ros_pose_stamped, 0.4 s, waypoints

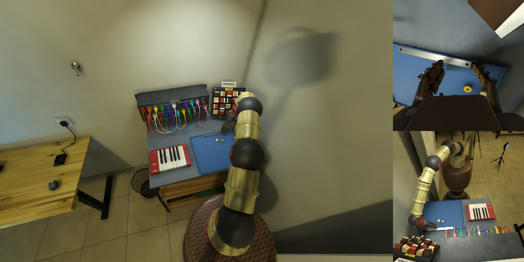R 557 -506 37, 2 20 -98, -13 -97 -20, 81. Base. Camera 44 140 964, 54 -35 -77, -55 -84 0
pose: {position: {x: 0.5569, y: -0.5061, z: 0.0372}, orientation: {x: -0.993, y: 0.065, z: -0.004, w: 0.102}}
gripper: {position: 0.0806}
base: {forward: 0.0000, left: 0.0000, turn_left: 0.000}

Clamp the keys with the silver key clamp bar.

pose: {position: {x: 0.5581, y: -0.4962, z: 0.0317}, orientation: {x: -0.993, y: 0.065, z: -0.006, w: 0.101}}
